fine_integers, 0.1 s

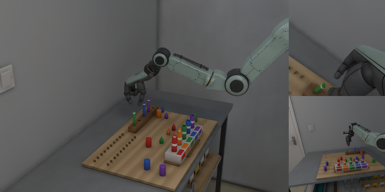R 721 267 163, 0 0 -100, 98 20 0, 13, tips 19 34 149, 20 79 150, 8 53 89, -14 48 79. Base. Camera -293 1582 899, 54 -74 -39, -81 -59 0
72135,26694,16267,19884,24302,-61,1252,1919,3418,14865,2039,7901,14970,827,5259,8938,-1372,4838,7936,0,0,0

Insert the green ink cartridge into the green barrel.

72042,26913,15846,19876,24293,-46,1252,1913,3438,14862,1971,7897,14979,823,5267,8958,-1375,4836,7946,-15,0,1
